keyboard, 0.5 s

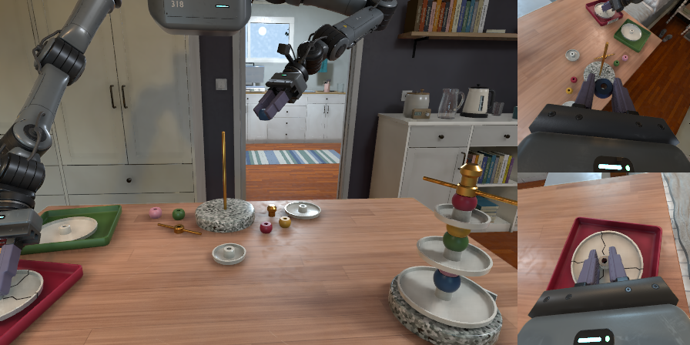R -415 321 411, 19 64 -74, -97 0 -25, 21. L 16 93 807, -59 64 -49, -64 0 77, 33. Base. Camera 1186, 0 30 95, 100 -1 0

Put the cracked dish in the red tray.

R> d1 f5 z13 L> x21
